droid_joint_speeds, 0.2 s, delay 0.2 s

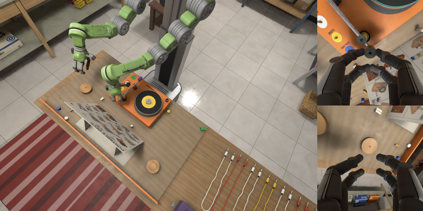R joints 0 26 26 69 130 134 107, 655 -199 207, 25 0 -97, 89 39 24, 26, tips 18 -22 147, 18 21 147, -18 21 147, -18 -22 147. L joints -13 43 6 57 130 134 14, 638 67 145, 0 0 -100, 64 77 0, 18, tips 19 17 146, 18 -17 147, -18 -5 142, -18 6 142. Torso joints 830. Base. Camera 931 517 1114, -39 -20 -90, -62 78 10

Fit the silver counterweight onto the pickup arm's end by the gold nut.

[0.00, 0.00, 0.00, 0.00, 0.00, 0.00, 0.00, 0.79, 0.000, 0.000, 0.000, 0.000, 0.000, 0.000, 0.000, 0.000, 0.000, 0.000, 0.000, 0.000, 0.00, -0.02, 0.00, 0.01, 0.01, -0.01, 0.01, 0.97, 0.000, 0.000, 0.000, 0.000, 0.000, 0.000, 0.000, 0.000, 0.000, 0.000, 0.000, 0.000, 0.000, 0.000, 0.000, 0.00]
